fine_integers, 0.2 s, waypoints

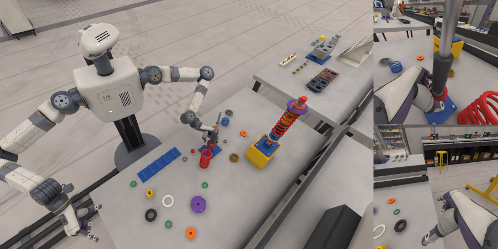R 594 -272 196, 20 57 -80, 94 -34 0, 72, tips 15 -12 123, 15 106 124, 6 43 74, -10 40 66, -21 39 60. L 476 395 85, 64 -8 -77, -12 -99 0, 34, tips 16 -12 124, 15 -79 125, 6 -43 73, -10 -40 64, -21 -39 59. Base. Camera 852 -33 987, -51 32 -80, 51 86 3
59440,-27185,19553,-21868,-15379,-7349,7176,1515,-1230,12299,1540,10555,12377,592,4338,7442,-980,4026,6592,-2136,3923,5990,47640,39471,8549,29086,-1803,10596,3371,1582,-1247,12448,1513,-7912,12549,611,-4325,7258,-970,-4042,6448,-2106,-3863,5874,0,0,0

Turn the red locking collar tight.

59437,-27174,19561,-21874,-15381,-7345,7191,1492,-1200,12307,1563,10567,12420,612,4370,7388,-986,4030,6576,-2115,3924,5983,47766,39509,8559,26946,-7391,9824,1817,1561,-2816,12251,1607,-6618,12362,611,-4324,6971,-970,-4041,6162,-1996,-3861,5598,-1,4,-2
